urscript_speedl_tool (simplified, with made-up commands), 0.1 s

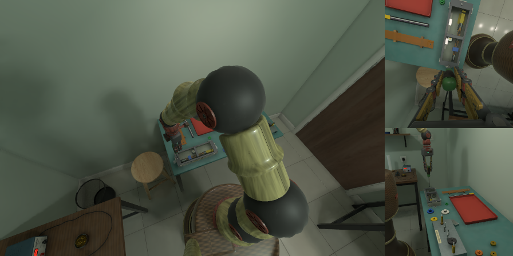R -94 772 381, 2 100 0, 57 -1 -82, 31. Base. Camera 1741, 0 83 55, 100 0 0

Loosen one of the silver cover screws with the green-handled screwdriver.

speedl(in_tool([-0.004, 0.020, -0.001, -0.02, 0.00, 2.20]), a=5)
rq_move(255)
set_base([0.000, 0.000, 0.00])
